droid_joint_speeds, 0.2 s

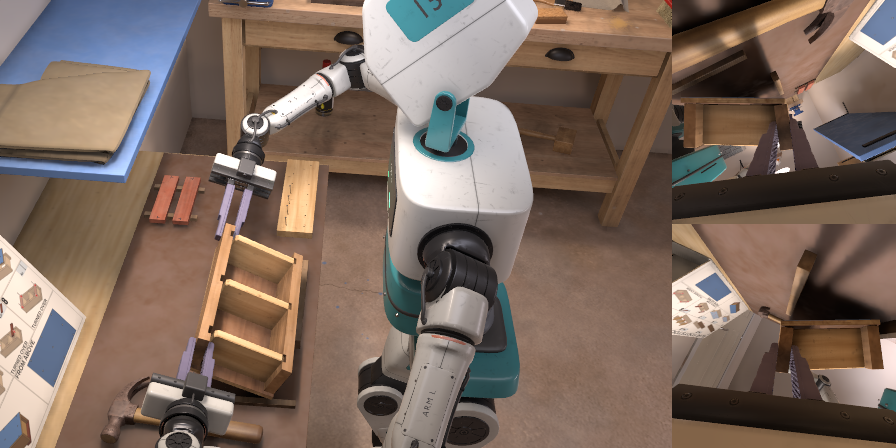R joints 67 61 -84 106 -33 37 79, 450 -61 981, 10 94 -33, -96 0 -29, 20. L joints 25 62 -25 87 138 -77 78, 450 233 990, 7 -96 -28, 96 -1 29, 20. Torso joints 371. Base. Camera 250 1005 1974, -1 -75 -66, -100 -4 6

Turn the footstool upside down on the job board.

[0.22, -0.27, -0.32, -0.41, 0.26, 0.30, 0.41, 1.00, 0.34, -0.15, -0.29, -0.38, -0.10, -0.30, 0.55, 1.00, 0.003, 0.000, 0.000, 0.00]
